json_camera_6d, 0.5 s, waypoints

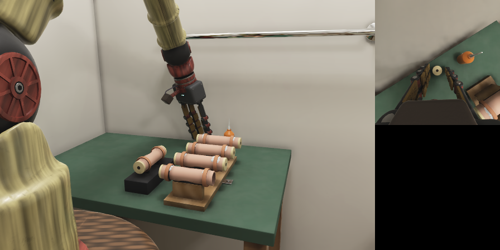R 48 24 1040, 29 84 45, 63 18 -75, 44. Camera 336, -2 -97 -26
{"arm": {"position": [0.048, 0.024, 1.040], "rotation": [0.718, -0.503, 0.482, 0.634, 0.185, -0.751], "gripper": 0.044}}

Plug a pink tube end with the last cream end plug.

{"arm": {"position": [0.048, 0.033, 1.041], "rotation": [0.717, -0.504, 0.481, 0.634, 0.185, -0.751], "gripper": 0.020}}
